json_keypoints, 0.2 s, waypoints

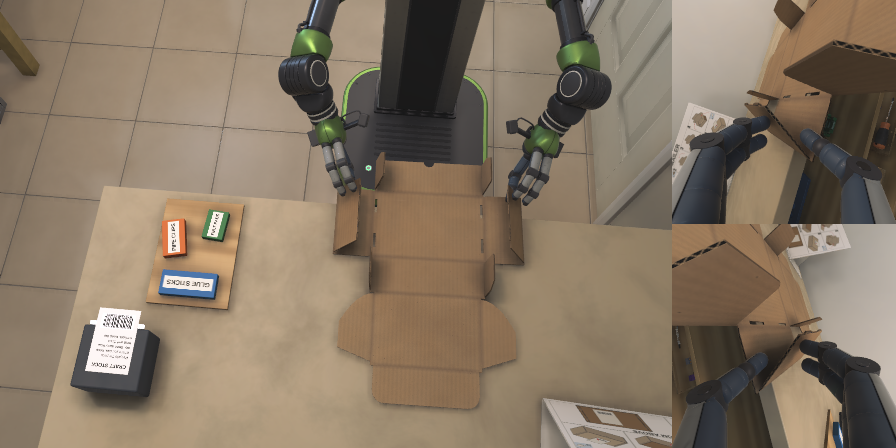R 521 -163 38, 86 40 -30, 40 -19 90, 35, tips 0 -26 146, 12 25 146, -12 26 147. L 510 171 39, 89 -35 -30, -39 -21 -90, 34, tips 0 26 146, 12 -23 146, -12 -26 147. Base. Camera 1063 -115 1193, -37 -5 -93, -10 99 -2
{"right": {"points": [417.1, -210.7, 74.5, 509.9, -157.3, 13.6, 532.0, -167.8, 63.0], "thumb": [0.0, -26.5, 145.8], "index": [11.5, 25.2, 146.5], "middle": [-11.5, 26.3, 146.8]}, "left": {"points": [403.5, 212.6, 75.6, 499.3, 164.8, 15.2, 520.3, 176.3, 63.3], "thumb": [0.0, 26.4, 145.7], "index": [11.5, -23.2, 146.3], "middle": [-11.5, -25.7, 147.0]}, "base": [0.0, 0.0, 0.000]}

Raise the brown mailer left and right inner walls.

{"right": {"points": [413.4, -221.1, 65.5, 506.0, -159.6, 2.2, 535.2, -185.6, 81.6], "thumb": [0.0, -44.5, 144.8], "index": [11.5, 48.2, 144.5], "middle": [-11.5, 37.8, 146.6]}, "left": {"points": [399.2, 223.1, 66.7, 494.6, 166.3, 2.7, 523.2, 195.0, 82.9], "thumb": [0.0, 47.4, 144.7], "index": [11.5, -46.2, 144.3], "middle": [-11.5, -38.3, 146.8]}}
